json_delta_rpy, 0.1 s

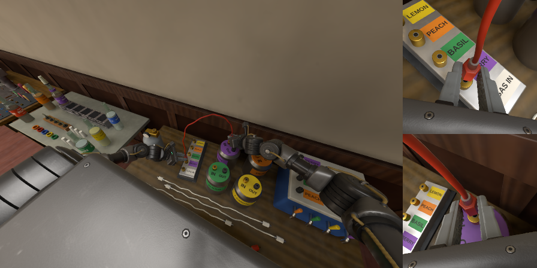R 632 108 992, 53 56 -64, 73 -69 0, 21. L 452 340 842, 55 -54 -64, -70 -71 -1, 21. Base. Camera 118 37 1611, 56 30 -77, 47 -88 0

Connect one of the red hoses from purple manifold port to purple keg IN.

{"right": {"position": {"x": -0.2, "y": 0.7, "z": -4.2}, "grip": 0.00}, "left": {"position": {"x": 0.3, "y": 0.7, "z": -4.9}, "grip": 0.00}}
